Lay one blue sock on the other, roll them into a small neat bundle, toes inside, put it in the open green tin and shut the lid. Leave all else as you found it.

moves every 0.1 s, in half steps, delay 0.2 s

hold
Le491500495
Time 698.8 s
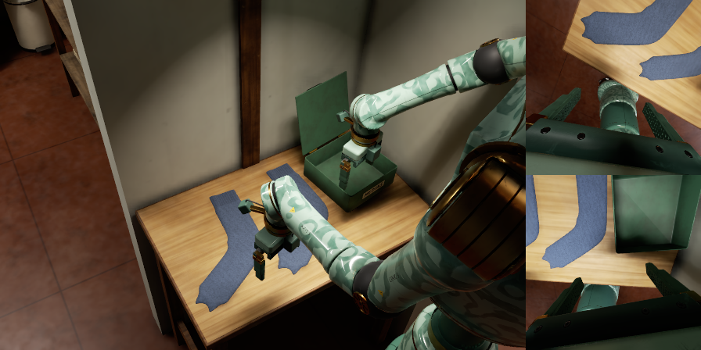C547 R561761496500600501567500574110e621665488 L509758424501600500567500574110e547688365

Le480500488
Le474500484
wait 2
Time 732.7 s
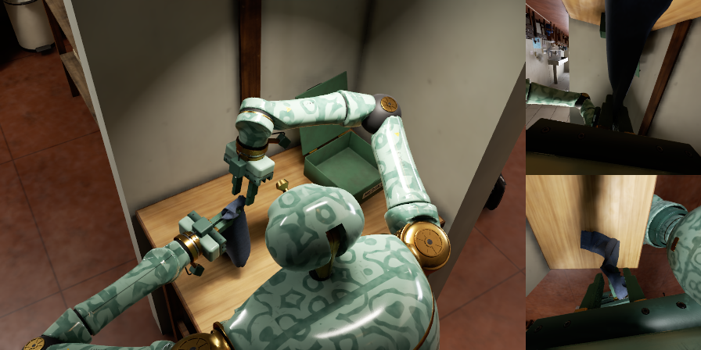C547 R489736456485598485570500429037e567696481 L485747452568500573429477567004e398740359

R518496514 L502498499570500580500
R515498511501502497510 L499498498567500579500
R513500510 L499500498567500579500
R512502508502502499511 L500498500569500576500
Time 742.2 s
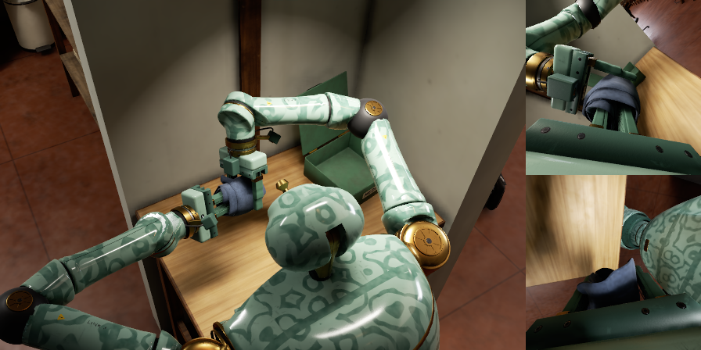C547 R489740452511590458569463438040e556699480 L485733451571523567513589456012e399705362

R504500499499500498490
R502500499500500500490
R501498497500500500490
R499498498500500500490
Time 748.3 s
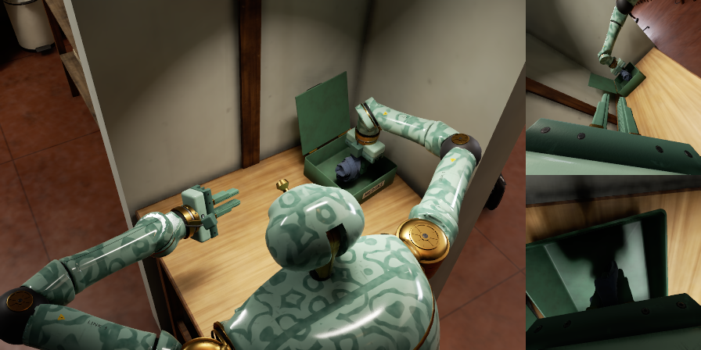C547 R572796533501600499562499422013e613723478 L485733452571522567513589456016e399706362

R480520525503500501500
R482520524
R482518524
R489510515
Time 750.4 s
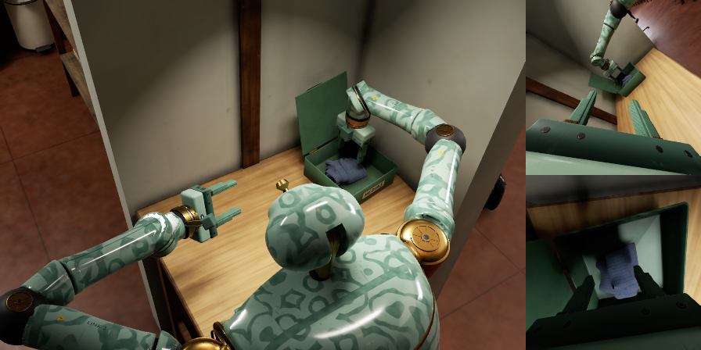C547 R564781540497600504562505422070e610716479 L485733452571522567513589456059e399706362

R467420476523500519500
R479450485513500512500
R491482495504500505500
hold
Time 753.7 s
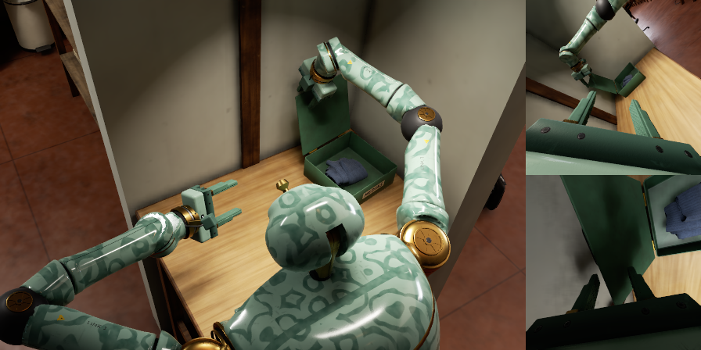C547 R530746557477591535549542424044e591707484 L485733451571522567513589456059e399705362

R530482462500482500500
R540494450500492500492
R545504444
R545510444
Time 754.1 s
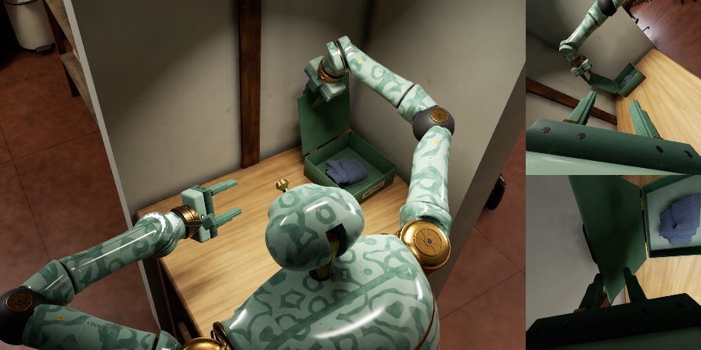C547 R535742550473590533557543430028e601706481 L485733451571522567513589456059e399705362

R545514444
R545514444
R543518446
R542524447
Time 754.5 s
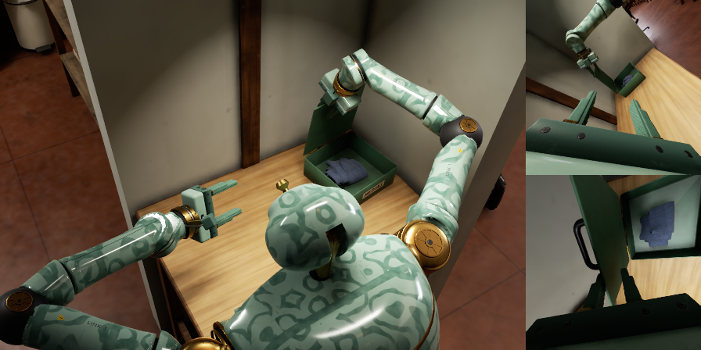C547 R545745538473590533557543430028e615709475 L485733451571522567513589456059e399705362

R540530450
R539536450498500501505
R536542454
R533546459500500500508
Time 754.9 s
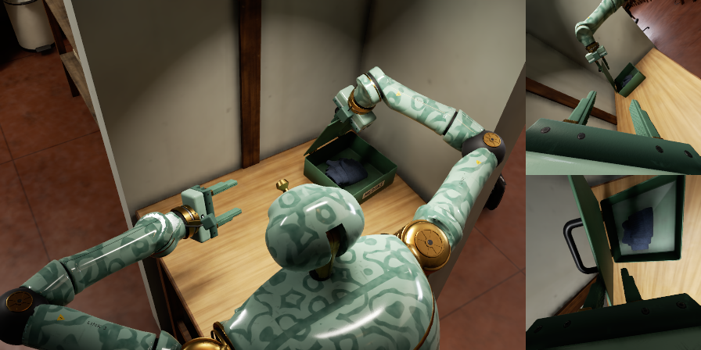C547 R553751527473590533557543430033e627714468 L485733451571522567513589456059e399705362

R530550462
R527554466497500499510
R522558470
R519560473497500499509
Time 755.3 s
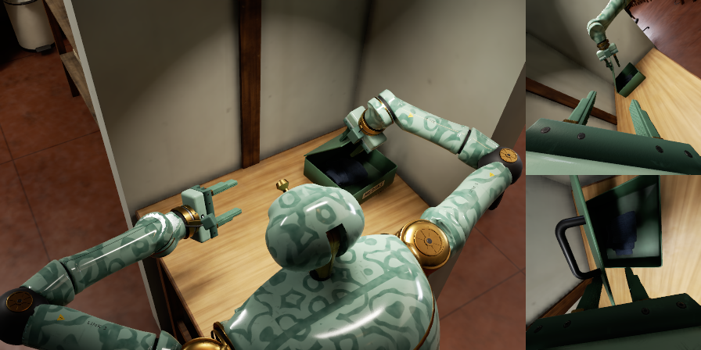C547 R560762520473590533557543430051e635720461 L485733451571522567513589456059e399705362

R518564476497500499500
R517562478497500497505
R516556481495500498500
R514542482497500497500
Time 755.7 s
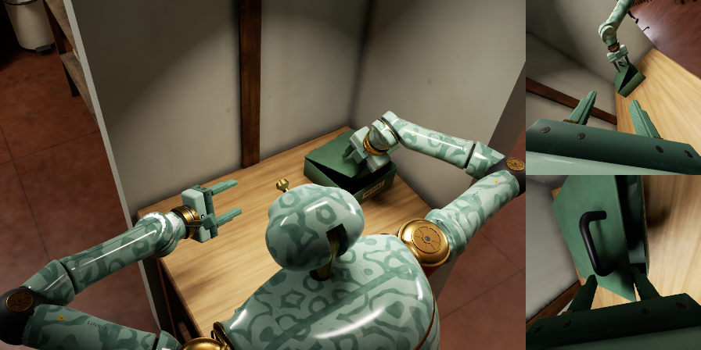C547 R564776515475591531558540429065e638723457 L485733451571522567513589456059e399705362

R514514482497500497500
R513488484
R505484491
hold
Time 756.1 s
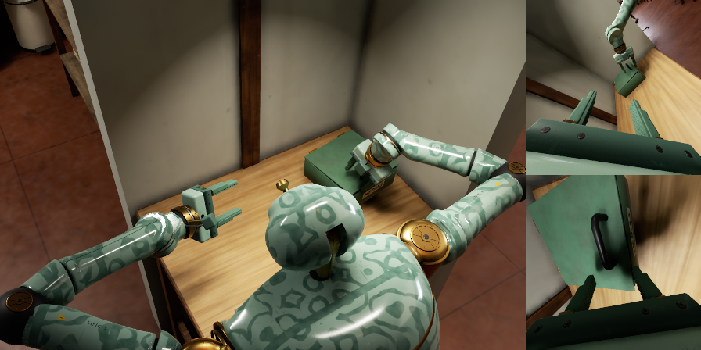C547 R567780511476593529558538428065e640723455 L485733451571522567513589456059e399705362

R500498500
hold
R502492499499500498500
R502468499493500494500
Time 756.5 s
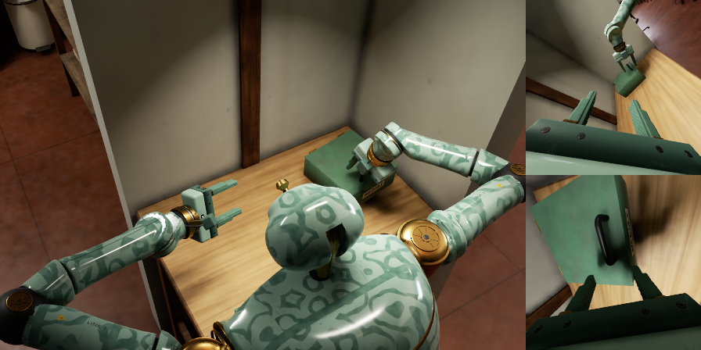C547 R567779511476593529559538428065e640723454 L485733451571522567513589456059e399705362

R503440497487500488500
R502426495484500487500
R502422495482500486500
R503422497482500486500e470468533 Le498500501
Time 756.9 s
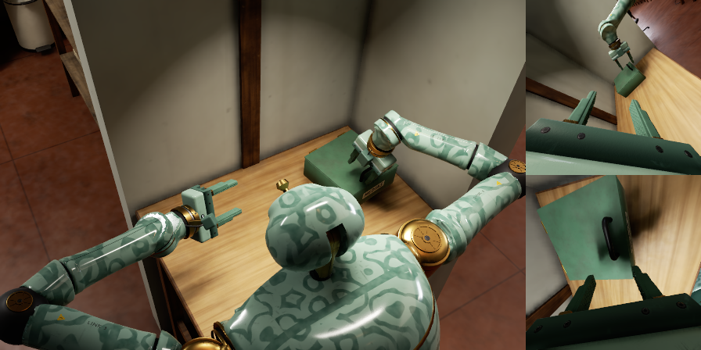C547 R567769510482596522561528426065e638721458 L485733451571522567513589456059e399705362

R503426497483500485500e469466531
R503452497490500491500e480478521
Re493492509
hold
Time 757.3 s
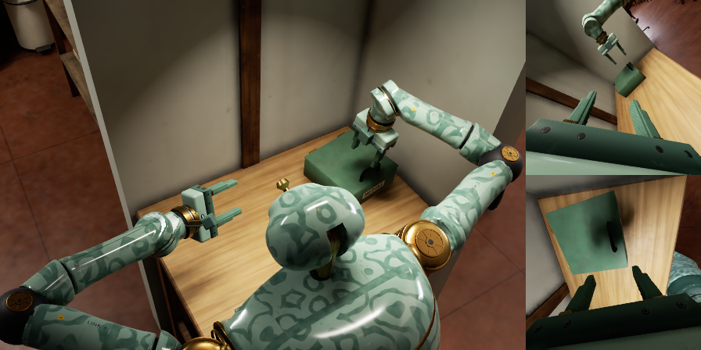C547 R568755509491599511562515423065e632716463 L485733451571522567513589456059e399705362

R499498498
R499498498
hold
hold
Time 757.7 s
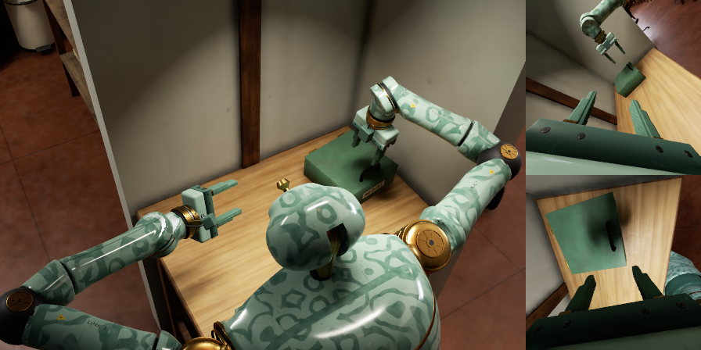C547 R568755509491599511562514423065e632716464 L485733451571522567513589456059e399705362

hold
hold
hold
hold
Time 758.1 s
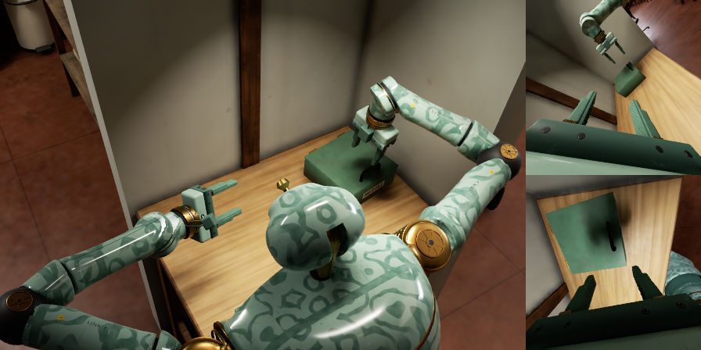C547 R568755509491599511562514423065e632716464 L485733451571522567513589456059e399705362

hold
hold
hold
hold
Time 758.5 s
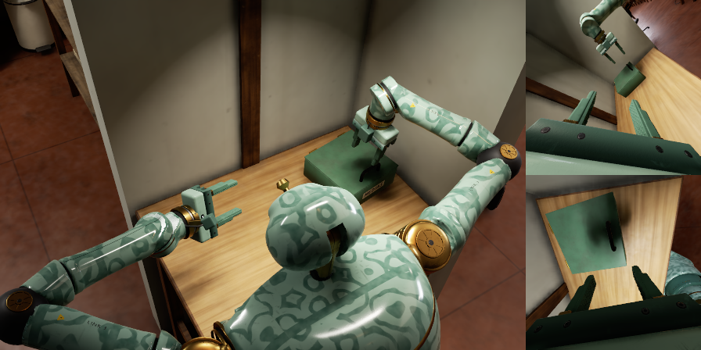C547 R568755509491599511562514423065e632716464 L485733451571522567513589456059e399705362

done
